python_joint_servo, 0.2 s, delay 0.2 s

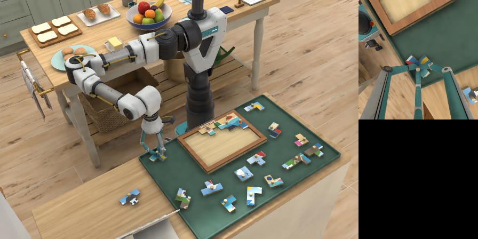R joints 85 101 -77 118 -88 90 -106, 353 -453 27, 0 0 -100, 55 -84 0, 9, tips 0 -11 200, 9 5 200, -10 6 200. Torso joints 249. Base. Camera 1322 -860 1193, -64 35 -69, 53 84 -7
arm.servo_j([1.491, 1.757, -1.344, 2.054, -1.536, 1.565, -1.846])
arm.gripper.move(0.009)
arm.move_thumb(0.000, -0.011, 0.200)
arm.move_index(0.009, 0.005, 0.200)
arm.move_middle(-0.010, 0.006, 0.200)
torso.move(0.249)
base.move(0.000, 0.000, 0.000)

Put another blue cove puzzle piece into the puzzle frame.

arm.servo_j([1.499, 1.756, -1.327, 2.055, -1.525, 1.590, -1.844])
arm.gripper.move(0.000)
arm.move_thumb(0.000, 0.003, 0.194)
arm.move_index(-0.008, -0.005, 0.192)
arm.move_middle(0.008, -0.005, 0.192)
